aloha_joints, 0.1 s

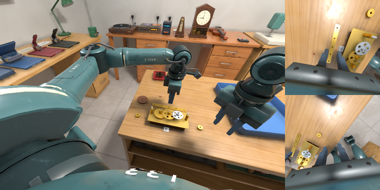R joints 95 20 -87 99 95 -94 -80, 420 -25 128, 0 0 -100, -35 -94 0, 34. L joints 85 41 -86 93 -93 92 -14, 496 190 65, -1 0 -100, -91 -40 1, 28. Torso joints 311. Base. Head 38 42. Camera 96 51 446, 59 46 -67, 61 -79 0
[1.489, 0.707, -1.498, 1.621, -1.623, 1.599, -0.245, 0.25, 1.654, 0.349, -1.510, 1.736, 1.664, -1.641, -1.394, 0.31, 0.311, 0.000, 0.000, 0.000, 0.661, 0.729]

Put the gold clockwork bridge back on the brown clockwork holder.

[1.440, 0.708, -1.525, 1.617, -1.665, 1.537, -0.247, 0.25, 1.662, 0.401, -1.536, 1.774, 1.674, -1.625, -1.469, 0.31, 0.317, 0.000, 0.000, 0.000, 0.659, 0.729]
